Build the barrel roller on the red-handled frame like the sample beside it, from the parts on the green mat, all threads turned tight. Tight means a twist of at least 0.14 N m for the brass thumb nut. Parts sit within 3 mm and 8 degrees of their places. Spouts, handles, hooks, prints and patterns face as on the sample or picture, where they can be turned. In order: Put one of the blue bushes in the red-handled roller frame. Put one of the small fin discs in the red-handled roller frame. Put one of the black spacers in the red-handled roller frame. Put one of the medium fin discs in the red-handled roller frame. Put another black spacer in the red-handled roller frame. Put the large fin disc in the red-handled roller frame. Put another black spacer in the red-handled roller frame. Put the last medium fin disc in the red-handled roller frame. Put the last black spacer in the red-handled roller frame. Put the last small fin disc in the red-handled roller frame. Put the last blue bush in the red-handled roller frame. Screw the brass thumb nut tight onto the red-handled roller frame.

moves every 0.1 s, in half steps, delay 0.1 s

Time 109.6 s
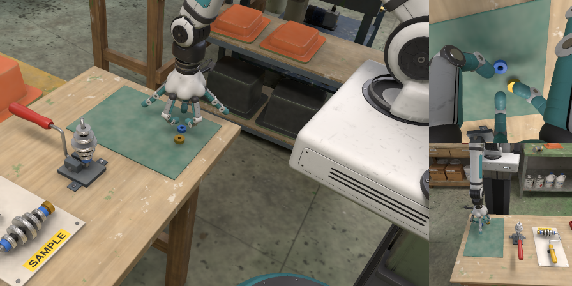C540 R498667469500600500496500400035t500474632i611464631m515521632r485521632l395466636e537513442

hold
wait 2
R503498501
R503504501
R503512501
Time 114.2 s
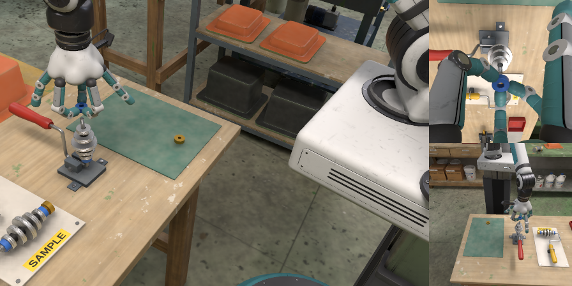C540 R447631421500600500518500402019t500483632i597468642m511514632r490514632l410471644e529508411

hold
R503506501
R503516501
R503520501
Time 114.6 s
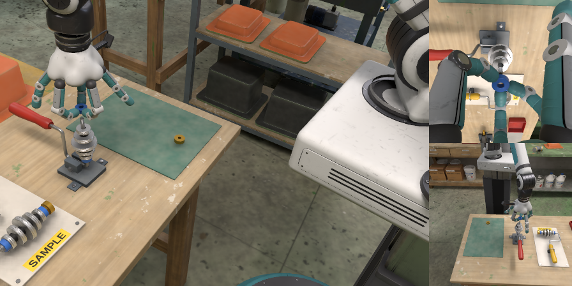C540 R447633421500600500518500402019t500483632i597468642m511514632r490514632l411471645e529508411

R503518501
R503514501
R503512501
R503518501
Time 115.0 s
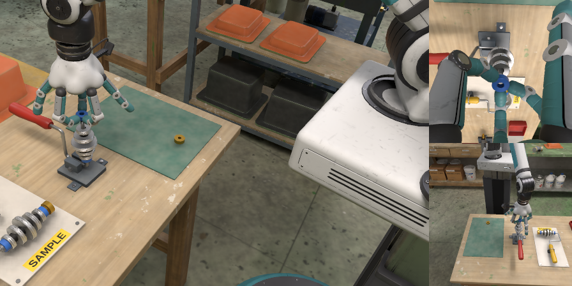C540 R447637422500600500518500402019t500483632i597468642m511514632r490514632l411471645e527511411

R504526498
R502524499
R503516501
R503508501
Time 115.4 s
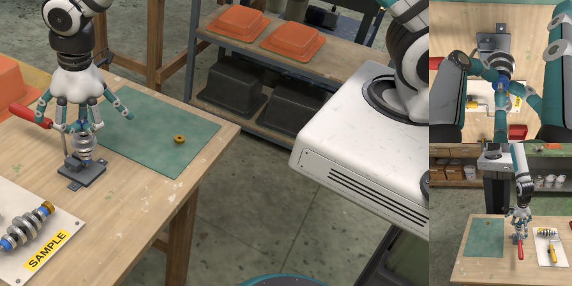C540 R447642421500600500518500402019t500483632i597468642m511514632r490514632l411471645e525513412

hold
hold
hold
R504498500500498500500t500502498i502500499m498498498r502499499
Rt500501500i501500500m500499500r500499500
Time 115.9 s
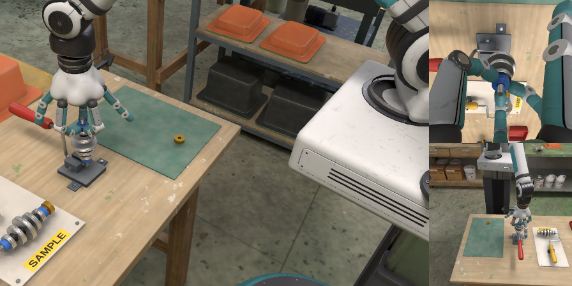C540 R447643421500600500518500402019t500483632i597468642m511514632r490514632l411471645e524514412

R503496501t500499500m500501500r499500500
R503496501500498500500m501501500r499501500
Rt500499499
Rt500498500m501501500r499501500l498500499
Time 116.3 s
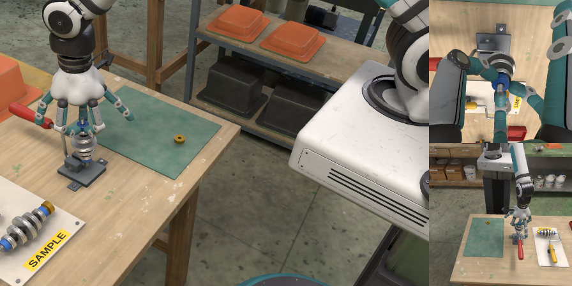C540 R447643421500600500520500402022t500481632i597469642m511516633r488515632l411471645e524514412

R503498501500498500500t500494500i501499499m503504500r497504500l497499499
R503496501t500492500i508497494m504506500r496506500l487496493
R503486501t500494500i510497492l484495491
R504474500i510497492l485495490
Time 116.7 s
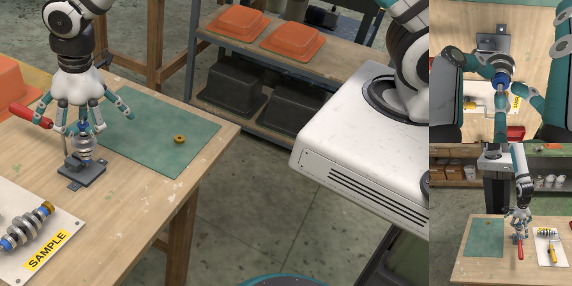C540 R447642421500600500521500402033t500474632i601467639m514520632r485520632l404469641e524514412

R511458504i509497492l489496491
R519450513i507498494l492497493
R542460529
R564480543
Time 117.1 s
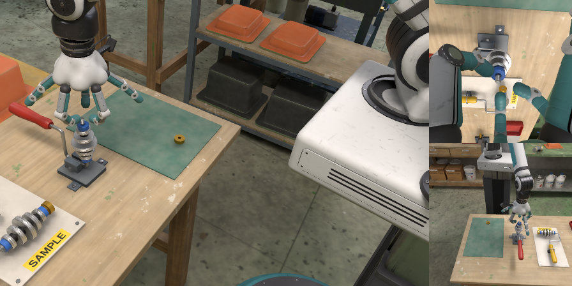C540 R449634423500600501521501402038t500473632i611464630m516522633r484522632l389464631e528509412

R577500553l499500499
R581516555
R581530555
R580538554500500500500
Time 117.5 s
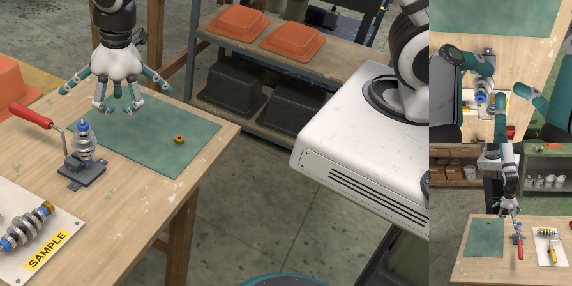C540 R465635435500600500521500402038t500473632i612464630m516522633r484522632l388463629e536502416

R579546552
R576550551
R571556549
R568560548
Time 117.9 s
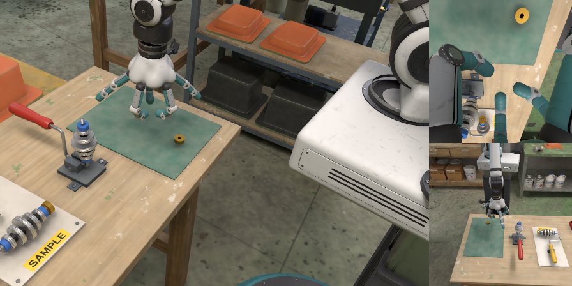C540 R481646446500600500521500402038t500473632i612464630m516522633r484522632l387463629e539501423

R564564543
R560566539
R546562529
R532554521
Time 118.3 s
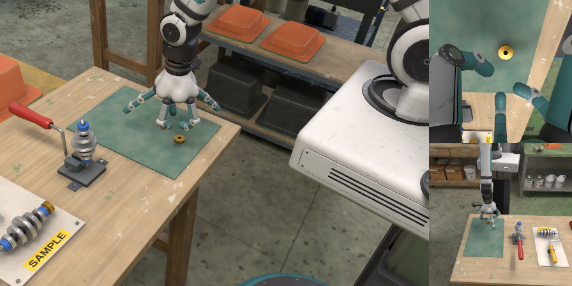C540 R494660455500600500521500402038t500473632i612464630m516522633r484522632l387463629e537506432

R516538510
R507524506
R505510502
hold
